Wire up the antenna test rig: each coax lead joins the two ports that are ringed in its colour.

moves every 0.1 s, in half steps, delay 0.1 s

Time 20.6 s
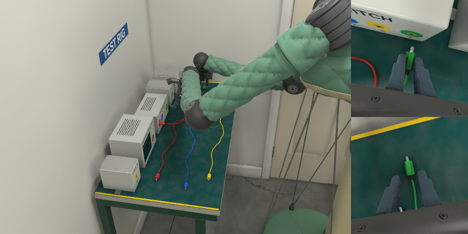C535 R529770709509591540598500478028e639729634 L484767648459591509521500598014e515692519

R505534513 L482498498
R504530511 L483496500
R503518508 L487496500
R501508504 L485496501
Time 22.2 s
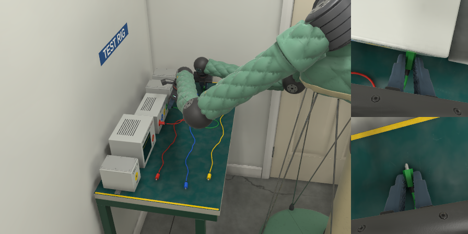C535 R529778713509591540598500478014e639729634 L478767648459591510522500597014e514690520

R501466497500490500500
R496446495500482500500
R492434490500474500500e509494526
R485440482500468500500
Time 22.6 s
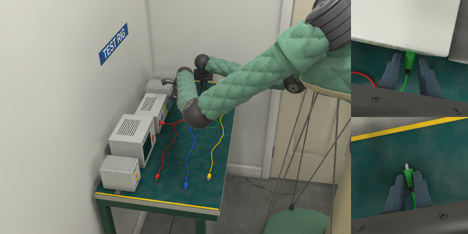C535 R528770712505591541599500488014e642729637 L478767648459591510522500597028e514690520

R481456475500464500500 L504496499
R477472470500462500500 L509486497500496500500
R474480467500462500500 L518472492500492500500
R473488465500464500500 L533452478500486500500
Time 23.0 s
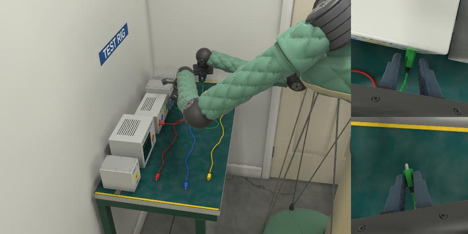C535 R524762707494591540599500516014e646729641 L479765648459591509520500598028e514691519

R472492461501464502500 L542440462500478500500
R474494460501462502500 L534452433500470500500e499508460
R472494463500462500500 L521478408500464500500e502514444
R472494461500462500500 L512494392500462500500e507518434
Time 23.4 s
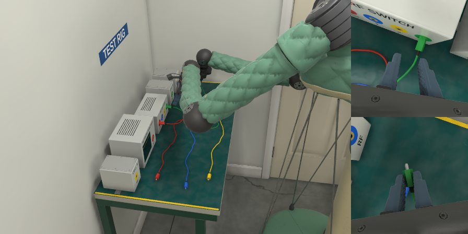C535 R518761699482591537590500543014e649728644 L487756638458591502502499600028e514693509

R472494461500464500500 L507500392500462500500e511520435
R472496461500462500500 L506502388499460498500e515520432
R472496461500462500500 L508502389499462498500e516518431
R474494462498464501500 L510502393500462500500e517516433
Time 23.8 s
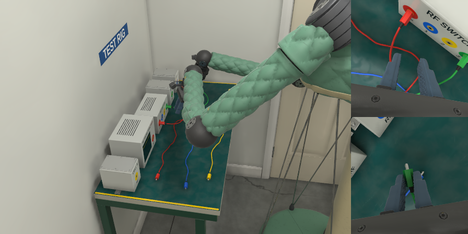C535 R512760691473591531575500566014e650727648 L488756615460591490474499597028e517697492

R474494462498462501500 L510502389498462501500e520514430
R472498461500462500500 L509500391498462501500e521512431
R470500462500462500500 L509500391500462500500e523510431
R467504465500464500500 L509502391500462500500e525510430
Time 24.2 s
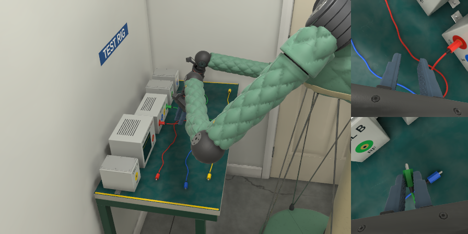C535 R505760682466591522553499585014e649725653 L490757591465591479448499585028e522700475

R462506471498464501500 L510502393500462500500e525506432
R456516477498464501500 L510502393499462498500e527504431
R454524484500468500500 L510500395499462498500e528502433
R462524494500478500500 L510500395498462501500e530500433
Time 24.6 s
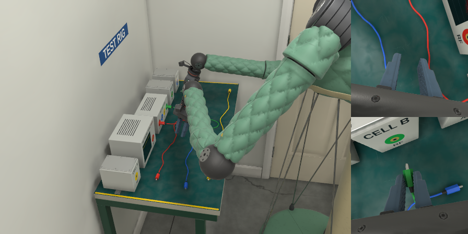C535 R496763677461591512529500596014e642722657 L492757568473592471426499567028e528701457

R473518501501488502500 L512500392498462501500e531498430
R488508502 L512500394500462500500e532494432
L512502394500462500500e534492431
R502496499500500500500 L513510396500462500500e535490435
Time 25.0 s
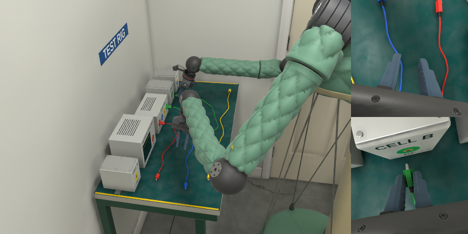C535 R491767677460591509521499598014e639721658 L494758545482592464410499543028e536699440

L514520398498462501500e535492437
L512534407499466498500e535494448
L511544420499472498500e533496459
L506536445498480501500
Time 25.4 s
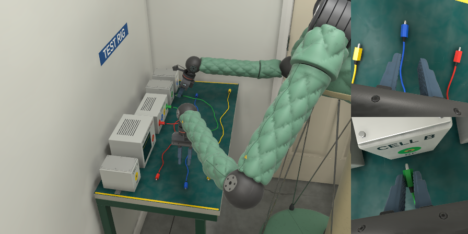C535 R491767676460591509521499598014e639721658 L496764524493592461402500518028e544697427

L503524467498488501500
L504510488500494500500
hold
hold
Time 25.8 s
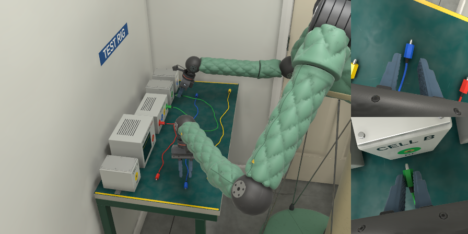C535 R491767677460591509521499598014e639721658 L497769517497592460400500509028e547697424

hold
L503498501
R505498502 L503498503
L504498505
hold
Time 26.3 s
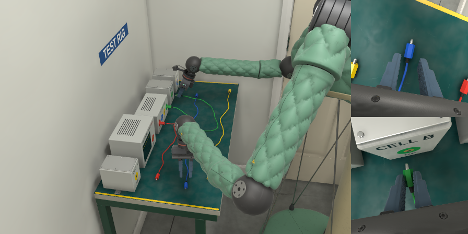C535 R491767677460591509521499598014e639721658 L497769518497592460400500509028e547697425

hold
hold
R498496507498500501500 L503504497
R493496515498498501500 L502514493
R488496515 L502526487
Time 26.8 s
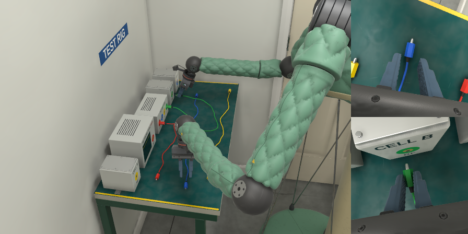C535 R490767678460591509521500598014e638720659 L497770517496592460400500509028e547698425

R484496510 L500534483499502503500
R487496505 L501530485
R489496504 L501518489
R487496505 L501506496
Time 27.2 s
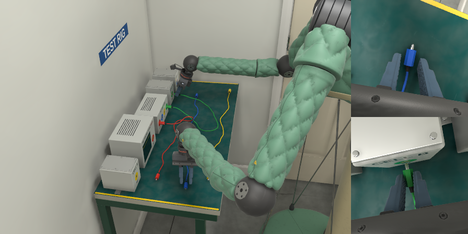C535 R487767680460591508520500598014e635719659 L497777514495591459401500510028e549698424

R483496506 L502500499500500500472
R479496507
R477498508
R481498507
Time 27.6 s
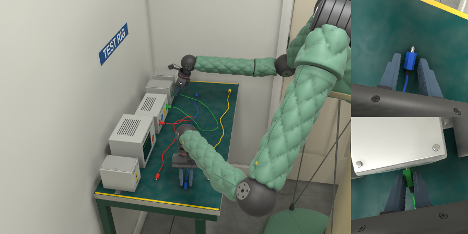C535 R485767680461592508520500598014e631718659 L497778514495591459401500510015e549698424

hold
R493496504
R499496504
R503496503
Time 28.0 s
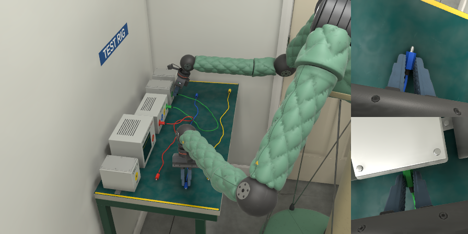C535 R485767680461592508520500598014e632718659 L497778514496591459401500510014e549698424

R504496501
hold
hold
hold
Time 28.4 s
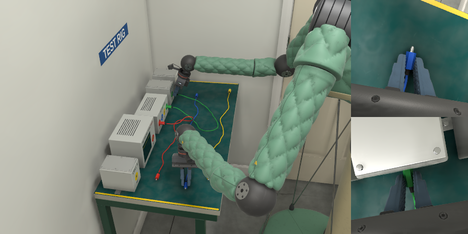C535 R485767680460591508520500598014e632718659 L497778514496591459401500510014e549698424

R504496501
R505496502
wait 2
R507496502500500500514 L502484499500504500500e488494502
L501466502500510500500e482486496
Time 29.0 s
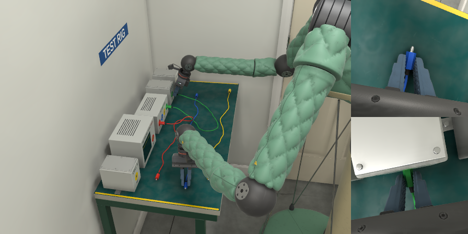C535 R485767680460591508520500598020e633719659 L497777514495591460401500511014e548697423

L500442506500518500500e477478493
L500428517500526500500e471476495
L497434539500532500500
R503496501 L496452561500536500500
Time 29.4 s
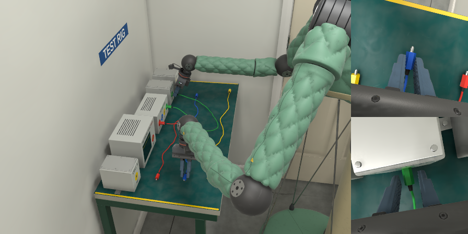C535 R485767680460591508520500598028e633719659 L496764518488591462404500529014e543692422

R509486501500504500500 L496474580498536501500
R518474498500508500500 L494486593500536500500
R533460497500514500500 L493492597500536500500e462518574
R542448498500524500500 L494494599501538502500e460514575
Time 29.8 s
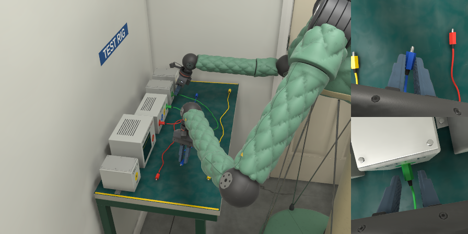C535 R489762680461591511526500597028e637720659 L494761537478591466416500554014e536696434

R540460501500532500500 L495496595501536502500e464514574
R535478503500534500500 L495496597502536499500e468514574
R528488507500536500500 L494494599502536499500e467510577
R524494509500538500500 L494496599500536500500e469508576
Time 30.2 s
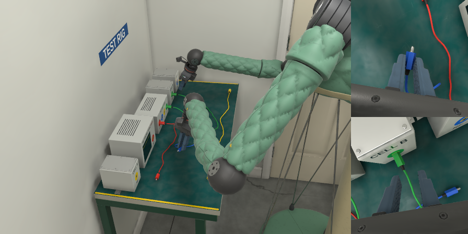C535 R496756681464591520549500587028e641723654 L492761558469591473434500575014e529698449

R522498509500538500500 L496496599500538500500e470506578
R523500511502538499500 L497494596500536500500e472502573
R524502509502538499500 L496492601500538500500e472500577
R522502507500536500500 L495494597500536500500e473498575
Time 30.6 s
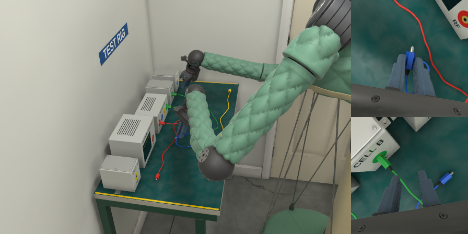C535 R501757683472591529572500569028e640726646 L491760580463591482457500590014e523699464

R522504509500538500500 L497496596502536499500e475496574
R522506507500538500500 L497496601502538499500e475494576
R522508509502538499500 L496494599501538502500e478492577
R522510507502536499500 L497494596501536502500e479490575
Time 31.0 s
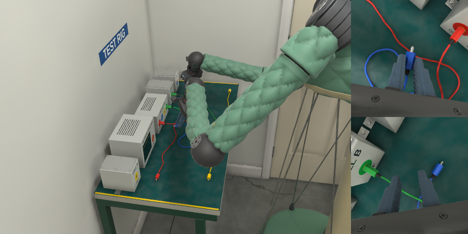C535 R505759685481591536589500546028e638728639 L489760601459591493484500599014e518697479

R523510507502538499500 L492498594502536499500e481488574
R523512505500538500500 L484504590502536499500e482486570
R523514505500538500500 L472518571500534500500e483486556
R523516507502538499500 L461528553500532500500e486486545
